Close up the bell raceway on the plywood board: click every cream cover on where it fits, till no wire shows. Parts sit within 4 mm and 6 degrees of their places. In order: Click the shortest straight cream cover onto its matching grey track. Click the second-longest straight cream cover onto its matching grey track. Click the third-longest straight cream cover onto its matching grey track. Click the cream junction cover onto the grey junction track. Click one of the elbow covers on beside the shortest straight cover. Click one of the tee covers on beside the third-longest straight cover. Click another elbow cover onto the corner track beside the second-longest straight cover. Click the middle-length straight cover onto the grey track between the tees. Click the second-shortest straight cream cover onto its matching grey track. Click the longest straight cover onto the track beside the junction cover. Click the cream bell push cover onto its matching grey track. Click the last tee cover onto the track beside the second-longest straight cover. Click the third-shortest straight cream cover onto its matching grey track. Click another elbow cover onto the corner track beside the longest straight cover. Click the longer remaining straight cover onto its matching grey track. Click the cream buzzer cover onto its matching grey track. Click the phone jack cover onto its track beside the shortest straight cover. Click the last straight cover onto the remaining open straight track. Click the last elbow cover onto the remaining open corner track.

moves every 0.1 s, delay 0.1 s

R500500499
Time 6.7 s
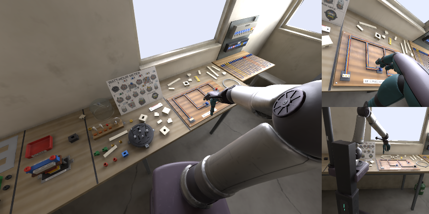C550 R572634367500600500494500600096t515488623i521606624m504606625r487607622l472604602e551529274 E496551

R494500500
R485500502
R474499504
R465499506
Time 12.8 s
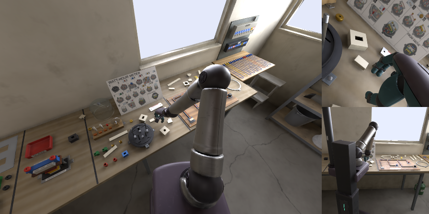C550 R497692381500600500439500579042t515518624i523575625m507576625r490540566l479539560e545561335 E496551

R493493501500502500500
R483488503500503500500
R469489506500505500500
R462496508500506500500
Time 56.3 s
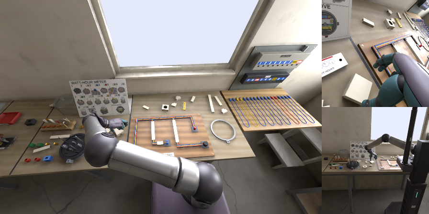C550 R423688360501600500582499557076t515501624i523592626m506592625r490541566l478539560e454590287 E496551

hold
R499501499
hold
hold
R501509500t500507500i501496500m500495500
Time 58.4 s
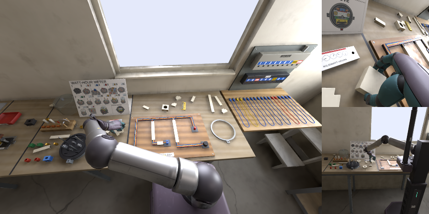C550 R420693360500600500574500567051t515514624i524580625m506580625r490541562l479540556e454592285 E496551

R517479480500462500500
R521484476500459500500r499500497l500501498
R523488473501459500500
R524492472501458500500r500501497l500501498
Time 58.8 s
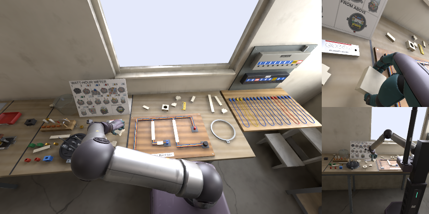C550 R425686354500600500539501592051t515514624i524580625m506580625r490541559l479540554e458575275 E496551

R524495471500458500500
R524497471500458500500
R524498471500459500500r499501499l500501499
R524499471500458500500
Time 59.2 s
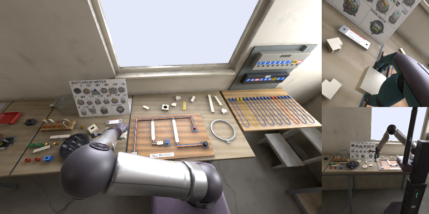C550 R433684345500600500489500599051t515514624i524580625m506580625r490541557l478541552e465564267 E496551

R524499471499458500500e505494489
R524499471499458500500e502498493
R523499471499459501500
R523499472499459501500
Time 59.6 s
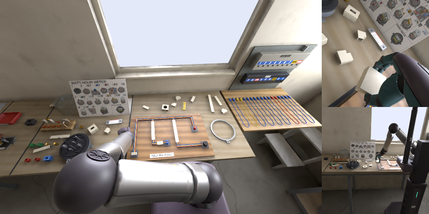C550 R441684335501600500441500581051t515514624i524580625m506580625r490542556l478542551e467561262 E496551

R523500472499458501500e498502511
R524500472499458500500e497504515
R523501473500459500500e496507517
R521504476499462501500e493508519
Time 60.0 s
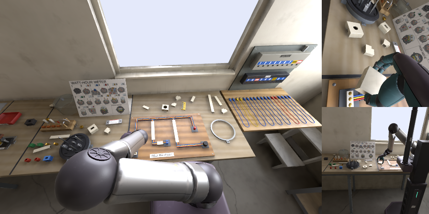C550 R449684324501600500409501542051t515514624i524580625m506580625r490542556l478542551e466562264 E496551

R517508481499466501500e491513519
R511514488499475500500
R505518495500483500500
R502514499
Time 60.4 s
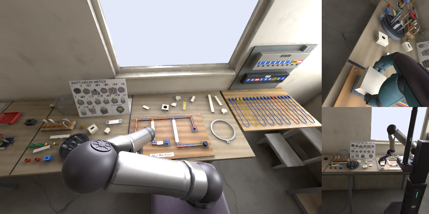C550 R455686317500600500400500501051t515514624i524580625m506580625r490542556l478542551e463565270 E496551

R501507500500496500500
hold
hold
R501500500
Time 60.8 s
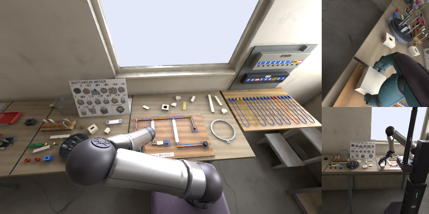C550 R455690317500600500400500493051t515514624i524580625m506580625r490542556l478542551e461569273 E496551

hold
R500503500501501500500
R500506499502501500500
R500508499
R500507499
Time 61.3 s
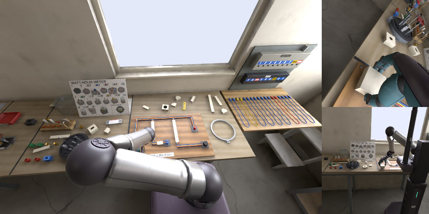C550 R455691317501600501400501494051t515514624i524580625m506580625r490542556l478542551e461570272 E496551

R501506500
R501506500
R501507500
R501508500
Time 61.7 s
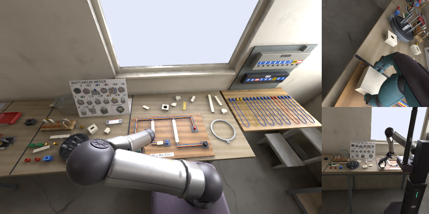C550 R455693317501600502400501494051t515514624i524580625m506580625r490542556l478542551e460572273 E496551

R501506500
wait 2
Rt502528494i500486498m499486497r500501500
R501504500t504543486i499478496m499479494
R501507499t505550480i498474494m499475492
R501510499t505552479i497473493m499474491e494511499
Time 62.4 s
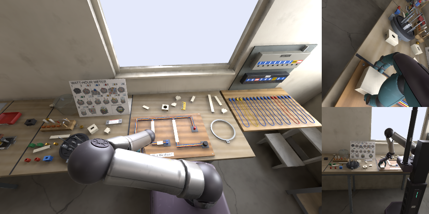C550 R455695317500600502400500494050t515514624i524579625m506580625r490543556l478542551e459574274 E496551

R501512499
R501514500
R501513500
hold
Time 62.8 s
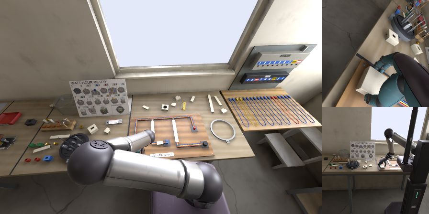C550 R454696317500600502400500494050t514514624i523578625m505579624r490543556l478542551e457575274 E496551

hold
R502506500t504541488i498480496m500481495
R502501500t501515498i500493499m500493499
R502500500t500499500i500501500m500501500
R502499500t500497500i500503500m500503500
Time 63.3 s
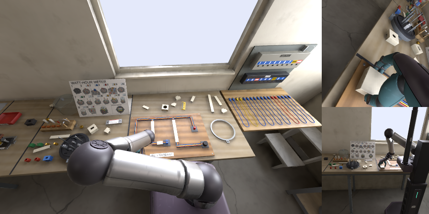C550 R454695317501600502400501494050t514513624i523579625m505579624r490543556l478542551e458574274 E496551

R502492500t500496500i500505500m500505500
R500482501t500490500i500511501m500512501r500499502l501498502
R493473504t500492500m500510501r500498506l500499503e512478491
R484470508499500500500t501496500i500504500m501503500r500499505l501498506e513477491
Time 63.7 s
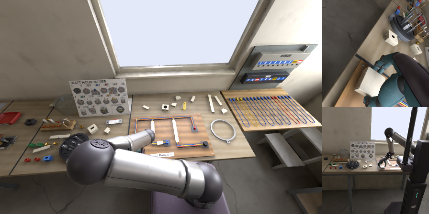C550 R455693317501600502400501494062t514508624i524585625m506585625r490543557l478541552e460572273 E496551

R474478514t501501500i500499500m501498500r500499503e508487496
R470488516498500501500r500500502l500500503e502497502
R477496513t500502500i500499500r500500502l500500502e498503504
Rr500500502l500500502e498503503
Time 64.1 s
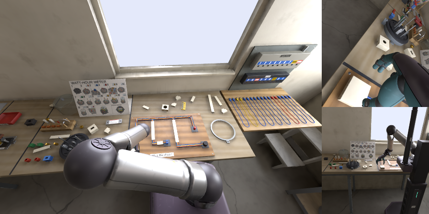C550 R447685321501600500400501494069t515504624i524589626m506588625r490541562l479539557e463566271 E496551

Rr500500502
Rr500500502
hold
hold
Rt500498501i499503501m499495499
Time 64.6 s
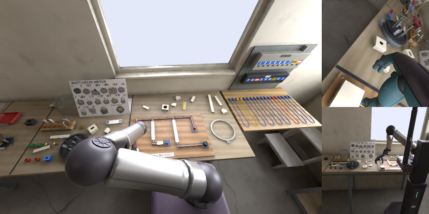C550 R444685323500600499400500494068t515505624i523588625m506588625r490541565l478539559e462567272 E496551

Rt500493501i497509501m498478491
Rt500487500i494514499m499463473r500499501
Rt500486499i493513498m500463459
Rt500489498i496509498m499478462
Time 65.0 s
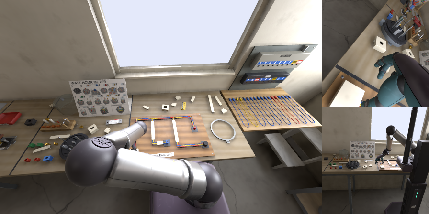C550 R444685323500600499400500494068t515496625i520599626m507558608r490540566l478539559e462567272 E496551

Ri496505498m500491479
Ri498501499
Rm501500495
Rm501500495
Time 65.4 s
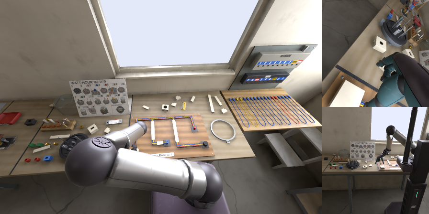C550 R444685323500600499400500494070t515487623i516602625m505543579r490540566l478539559e462567272 E496551

hold
hold
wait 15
R497499501500505500500t500515501i499490500
R493499502500510500500t500517501i499489500
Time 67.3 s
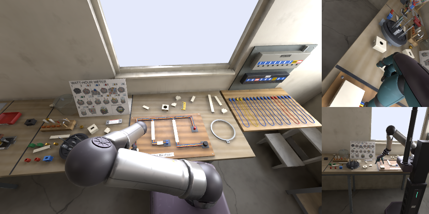C550 R444685323500600499400500494070t515487623i515601625m506543574r490540566l478539559e462567272 E496551

R489499503500515500500t500515501i500490500
R487500504501518500500t500512500i500491499
R484500505501522500500t500513500i500488500
R482499506500525500500t500506500i500488500e501499482
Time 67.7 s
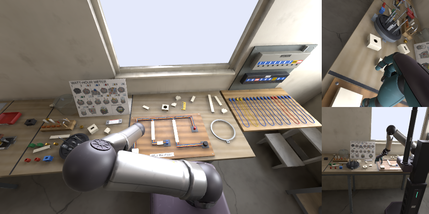C550 R440685324500600500400500509046t515505624i515589625m506543574r490540566l478539559e463566270 E496551

R481499506500526500500t501513499i501488500m500500499r500500499
R480499507500527500500t500502500i500497500m499500500r501500500
R480499507501527500500t500503500m499500500r500501500
R479499507501527500500m500500501r500500501
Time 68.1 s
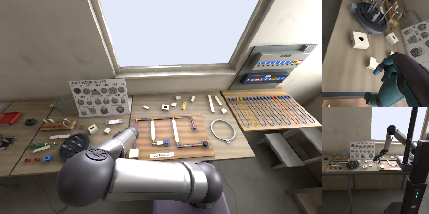C550 R434685327500600499408501539027t516518624i515575625m506543574r490540566l478539559e464565264 E496551

R480499506501527500500
R480499506501527501500
R480500507500528500500
R480501507500528500500r500500499
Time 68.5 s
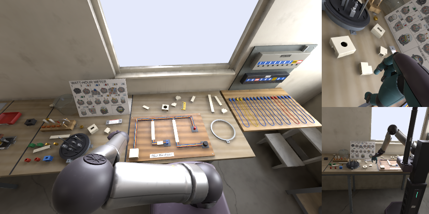C550 R426685329500600500426500567029t515517624i515577625m506543575r490540567l478539559e465564261 E496551

R480501508500527500500
R481502507501527500500
R481504506501527500500
R483506506500526500500e491513510
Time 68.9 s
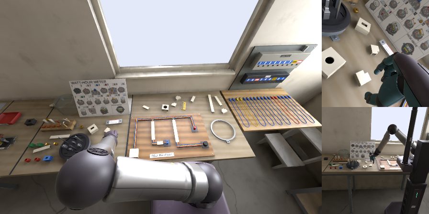C550 R419686332500600500452500588029t515517624i515577625m506543575r490540566l478539559e465564265 E496551

R486509505500524500500e490515510
R489510504500521500500
R494511502500517500500
R497510501500513500500
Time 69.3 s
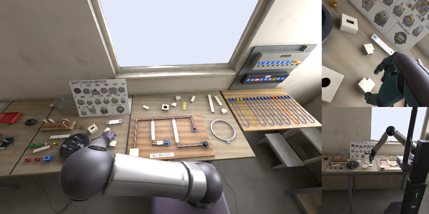C550 R413689334500600500481500598029t515517624i515577625m506543575r490540566l478539559e461569268 E496551

R500507500500508500500
hold
hold
hold
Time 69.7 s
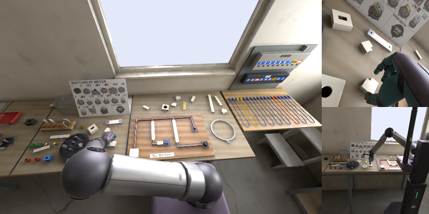C550 R412692334500600500493500600029t515517624i515577625m506543575r490540566l478539559e459572268 E496551

R500508499501499500500t500505500i500495500
R500517499
R500521499t500505500i500495500
R501517499500499500500t500504500i500495500
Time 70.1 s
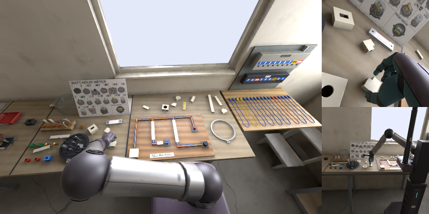C550 R412696334500600500492500600023t515521624i515573625m506543575r490540566l478539559e458575267 E496551

R501510499t500504500i500495500
R501504499t500504500i500495500
Rt500504500i500495500
Rt500504500i500495500
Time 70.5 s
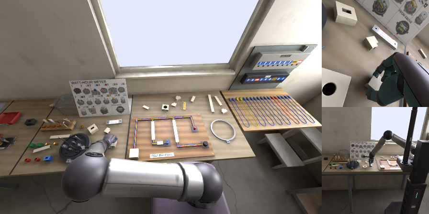C550 R412699334500600500491500600016t515525624i515568625m506543575r490540566l478539559e456579267 E496551

Rt499504500i500495500
Rt500501500i500498500
R501498500t500509498i501491498m500500498r500500499l501500499
R501496500t502517495i503483494m500500497r500500497l501500497
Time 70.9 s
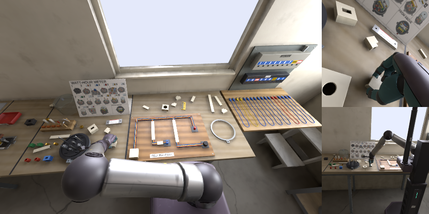C550 R412699334500600500491500600013t515526625i515566626m506543575r490540566l478539559e456579267 E496551

R502486500500503500500t502522493i503479492m500500497
R506476499501507501500m500500497r500500497
R517469500501515501500t502522493i503479493m500500497r500500497l500500498
R533469500502522501500m500500497l500500498
